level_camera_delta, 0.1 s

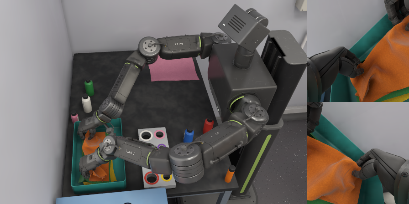R -252 1070 784, -12 99 -2, -99 -12 -11, 6, tips 13 28 105, 18 47 106, 3 48 105, -11 48 102, -23 49 92. L -221 1072 633, -8 100 -1, 99 8 12, 5, tips 13 -29 104, 17 -48 105, 4 -45 106, -10 -41 102, -24 -46 92. Base. Camera 1107, 2 73 68, 100 -3 0

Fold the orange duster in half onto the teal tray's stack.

R500500500500500500494t500505500i500494500m500495500r500495500l500495500 L500500500500500500495t500496500i500505500m500505500r500503500l501506499 B500500500
